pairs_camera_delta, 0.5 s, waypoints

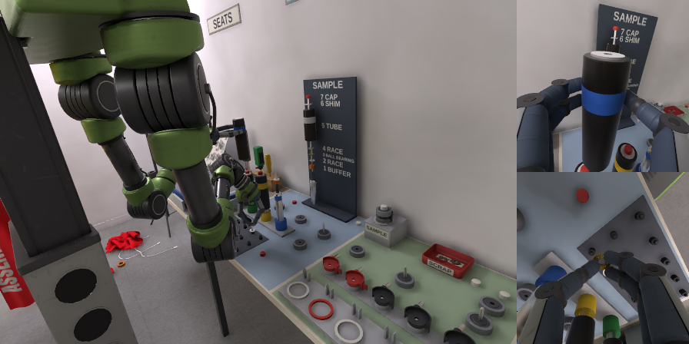R -24 182 1047, 12 93 34, -99 13 0, 4, tips 0 -12 146, 12 9 147, -12 9 147. L -78 -172 1145, 96 -19 19, 24 31 -92, 42, tips 0 30 145, 12 -29 145, -12 -29 146. Base. Camera 624, -12 -93 -34

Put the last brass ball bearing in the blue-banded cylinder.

R: position x=+55 y=-159 z=-34 rotation rx=-3.4 ry=-25.6 rz=-9.6 grip=-4 thumb thumb_x=+0 thumb_y=+9 thumb_z=-4 index index_x=+0 index_y=-7 index_z=-3 middle middle_x=+0 middle_y=-7 middle_z=-3 | L: position x=+0 y=-1 z=+0 grip=-15 thumb thumb_x=+0 thumb_y=-39 thumb_z=-18 index index_x=+0 index_y=+31 index_z=-11 middle middle_x=+0 middle_y=+32 middle_z=-11 | base forward=+0 left=+0 turn_left=+0.0
